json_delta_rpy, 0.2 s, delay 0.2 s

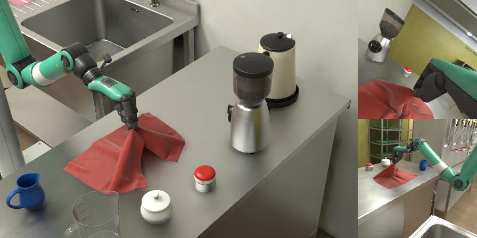R 736 36 1032, 39 0 -92, 92 0 39, 0, tips 20 50 153, 26 63 155, 9 56 79. Camera 1729 -768 2027, -55 56 -61, 73 68 -4

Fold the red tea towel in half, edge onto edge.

{"arm": {"position": {"x": -16.9, "y": -0.5, "z": -6.3}, "rotation": {"roll": 0.0, "pitch": -1.5, "yaw": 0.0}}}
